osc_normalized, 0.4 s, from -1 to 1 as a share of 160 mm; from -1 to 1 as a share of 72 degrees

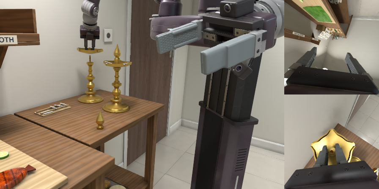R 333 -551 290, -2 -49 -87, -100 7 -2, 26. L 293 428 376, 94 13 -31, -18 98 -13, 94. Base. Camera 447 713 403, -31 -91 -28, -95 30 5

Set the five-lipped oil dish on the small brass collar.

[-0.010, -0.009, -0.032, 0.000, 0.000, 0.000, 0.98, 0.000, 0.000, 0.000, 0.000, 0.000, 0.000, -1.00, 0.000, 0.000, 0.000]
